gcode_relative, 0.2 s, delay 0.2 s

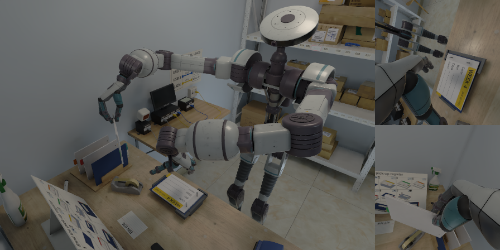R 718 -433 380, 12 28 -95, 87 -49 -3, 0, tips 22 49 153, 35 69 155, 10 70 154. L 645 -141 187, 13 -52 -84, 88 -34 34, 119, tips 22 35 139, 30 -150 139, 6 -151 140. Base. Camera 1176 430 916, -63 -57 -52, -67 74 1

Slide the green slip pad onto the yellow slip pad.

T1 G91 G1 X4.1 Y24.4 Z5.0 A0.9 B-1.1 C12.3 S0.0
T2 G91 G1 X10.5 Y0.8 Z26.0 A-7.4 B-5.5 C-7.7 S119.0
